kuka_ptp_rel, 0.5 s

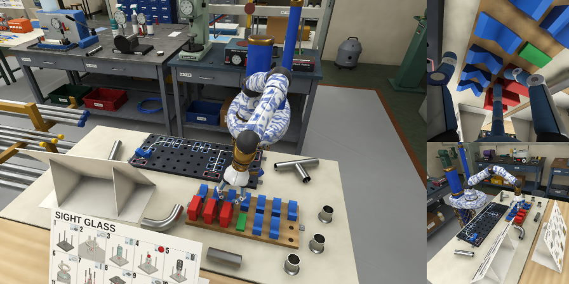R joints -29 57 -46 69 30 63 -12, 658 7 78, 8 -18 -98, 100 -1 8, 68, tips 0 -84 146, 18 11 146, -18 10 147. Torso joints 536. Base. Camera 1298 117 818, -77 -21 -60, -25 97 -1

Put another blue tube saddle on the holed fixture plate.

PTP_REL {A1 0.80, A2 2.56, A3 1.55, A4 0.07, A5 0.77, A6 -2.81, A7 0.14}
GRIP(67.6)
